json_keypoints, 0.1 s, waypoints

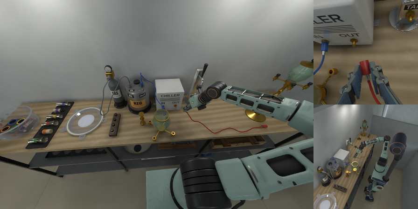R 464 -121 120, 38 21 -90, 28 -95 -11, 19. Base. Head -5 47. Camera -1 128 685, 68 -6 -73, -9 -100 0
{"arm": {"points": [418.0, -146.3, 227.9, 458.2, -102.1, 122.0, 469.1, -139.8, 117.8]}, "base": [0.0, 0.0, 0.000], "head": [-0.085, 0.821]}

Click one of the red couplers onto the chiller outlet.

{"arm": {"points": [428.4, -110.4, 206.0, 475.5, -79.9, 99.4, 477.9, -99.6, 96.7]}, "base": [0.0, 0.4, 0.000], "head": [-0.082, 0.821]}
